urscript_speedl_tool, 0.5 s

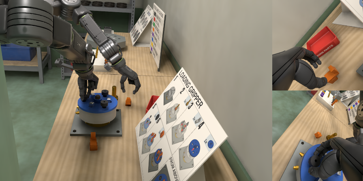R -164 468 909, -3 98 -18, 18 18 97, 28, tips 13 19 104, 20 60 105, 5 60 105, -8 34 48, -18 35 43. L 5 514 1076, 0 100 2, -100 0 7, 32, tips 13 -17 104, 20 -62 105, 5 -61 105, -8 -34 56, -18 -32 50. Base. Camera 1447, 3 43 90, 100 -7 0

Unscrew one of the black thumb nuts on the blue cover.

speedl(in_tool([-0.001, 0.000, 0.000, -0.01, 0.35, 2.03]), a=5) # right
rq_move(186) # right
set_thumb([0.001, 0.008, 0.000]) # right
set_index([0.000, -0.007, 0.000]) # right
set_middle([0.000, -0.008, 0.000]) # right
set_ring([0.000, -0.001, 0.016]) # right
set_little([0.001, -0.005, 0.014]) # right
speedl(in_tool([0.000, 0.000, 0.000, 0.00, 0.00, 0.00]), a=5) # left
rq_move(153) # left
set_thumb([0.000, 0.000, 0.000]) # left
set_index([0.000, 0.000, 0.000]) # left
set_middle([0.000, 0.000, 0.000]) # left
set_ring([0.000, 0.000, 0.000]) # left
set_little([0.000, 0.000, 0.000]) # left
set_base([0.000, 0.000, 0.000])
